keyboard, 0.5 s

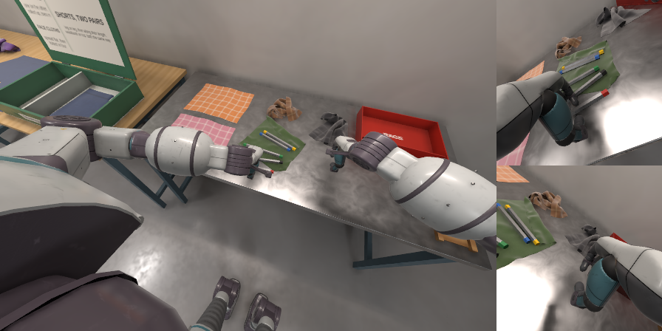R 346 601 405, 0 100 0, 29 0 96, 15, tips 24 33 134, 26 83 135, 9 54 93. L 24 662 405, 0 100 0, -30 0 -95, 14, tips 24 -34 133, 26 -82 135, 9 -54 93. Base. Head 24 57. Camera 671, 0 84 54, 100 0 0

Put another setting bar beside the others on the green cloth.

L> a3 f7 s9
